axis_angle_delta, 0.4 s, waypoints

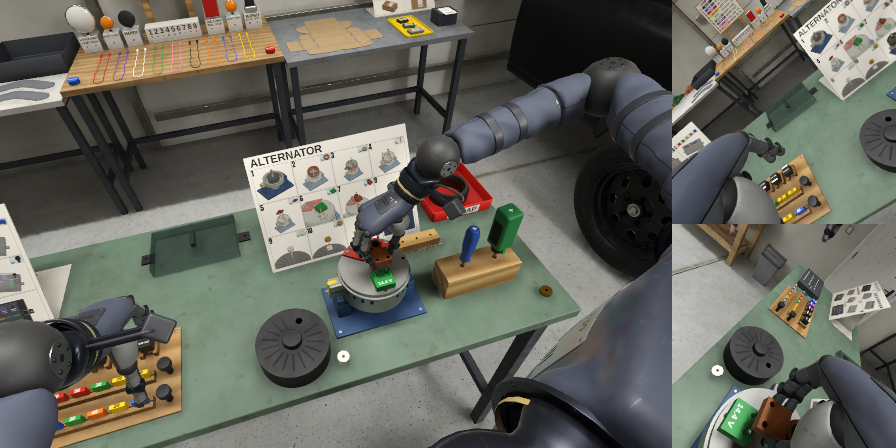R 464 -25 214, 1 1 -100, 33 94 1, 28, tips 15 23 124, 24 66 125, 7 66 126, -10 42 56, -22 42 51. L 460 400 322, 0 0 -100, -94 34 0, 96, tips 15 12 123, 24 -106 124, 6 -106 125, -10 -40 66, -22 -39 59. Base. Camera 101 313 804, 58 -39 -71, -59 -81 -4

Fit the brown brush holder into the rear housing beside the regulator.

right position: 0.0 -0.1 -2.3; rotation: 0.75 0.66 -0.05 0.4; gripper: 1.4; thumb: 0.2 2.2 -0.6; index: -0.2 -1.1 -0.3; middle: -0.1 -1.2 -0.4; ring: 0.0 0.1 -0.1; little: 0.1 -0.2 0.2
left position: 0.0 0.0 0.0; thumb: 0.0 -0.1 0.0; index: 0.0 0.0 0.0; middle: 0.0 -0.1 0.0; ring: 0.0 0.0 -0.1; little: 0.1 0.1 -0.1
base: 0.0 0.0 0.0
